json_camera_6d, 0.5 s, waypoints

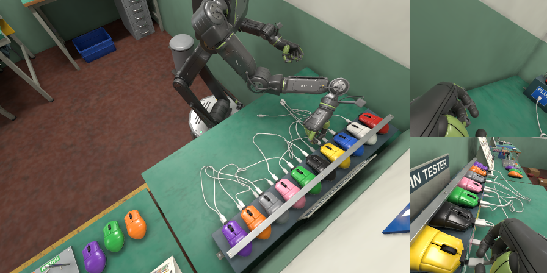R 460 24 818, 23 83 51, -89 39 -23, 2, tips 13 34 106, 19 57 109, 6 45 63, -10 43 56, -22 42 51. L 475 -393 1062, 18 98 -1, -98 18 -4, 9, tips 18 -29 107, 17 -64 108, 6 -43 74, -10 -41 66, -22 -39 59. Base. Camera 855, -5 -48 -87
{"right": {"position": [0.460, 0.024, 0.818], "rotation": [0.392, 0.402, -0.828, -0.890, 0.394, -0.230], "gripper": 0.002, "thumb": [0.013, 0.034, 0.106], "index": [0.019, 0.057, 0.109], "middle": [0.006, 0.045, 0.063], "ring": [-0.010, 0.043, 0.056], "little": [-0.022, 0.042, 0.051]}, "left": {"position": [0.475, -0.393, 1.062], "rotation": [0.035, -0.017, -0.999, -0.983, 0.181, -0.037], "gripper": 0.009, "thumb": [0.018, -0.029, 0.107], "index": [0.017, -0.064, 0.108], "middle": [0.006, -0.043, 0.074], "ring": [-0.010, -0.041, 0.066], "little": [-0.022, -0.039, 0.059]}, "base": [0.000, 0.000, 0.000]}

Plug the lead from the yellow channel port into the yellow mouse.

{"right": {"position": [0.458, 0.020, 0.820], "rotation": [0.392, 0.400, -0.828, -0.889, 0.396, -0.229], "gripper": 0.000, "thumb": [0.019, 0.055, 0.094], "index": [0.022, 0.039, 0.096], "middle": [0.006, 0.045, 0.063], "ring": [-0.011, 0.044, 0.055], "little": [-0.021, 0.042, 0.051]}, "left": {"position": [0.475, -0.392, 1.062], "rotation": [0.035, -0.016, -0.999, -0.983, 0.182, -0.037], "gripper": 0.009, "thumb": [0.016, -0.031, 0.106], "index": [0.017, -0.064, 0.108], "middle": [0.006, -0.043, 0.074], "ring": [-0.010, -0.041, 0.065], "little": [-0.022, -0.039, 0.059]}, "base": [0.000, 0.000, 0.000]}
